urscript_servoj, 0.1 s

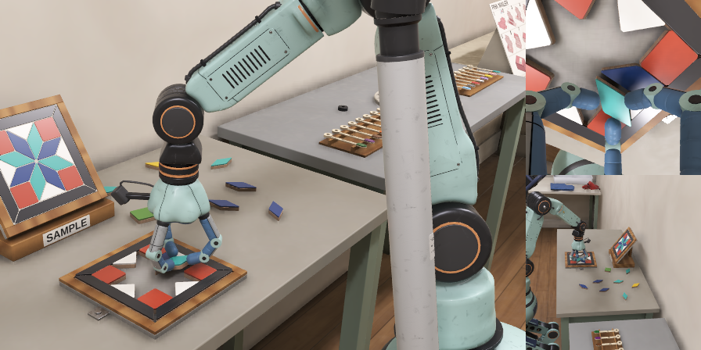R joints -35 2 119 -9 49 124, 309 214 26, 0 1 -100, 10 -99 -1, 28, tips 0 -24 132, 19 10 132, -18 10 132. Torso joints 123. Base. Camera -327 895 597, 53 -75 -40, -80 -59 5
servoj([-0.6117, 0.0427, 2.0690, -0.1549, 0.8576, 2.1711])
rq_move(205)
set_thumb([0.000, -0.024, 0.132])
set_index([0.019, 0.010, 0.132])
set_middle([-0.018, 0.010, 0.132])
set_torso([0.123])
set_base([0.000, 0.000, 0.0000])

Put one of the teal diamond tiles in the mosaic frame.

servoj([-0.6073, 0.0506, 2.0781, -0.1567, 0.8396, 2.1692])
rq_move(212)
set_thumb([0.000, -0.023, 0.131])
set_index([0.016, 0.009, 0.131])
set_middle([-0.016, 0.010, 0.132])
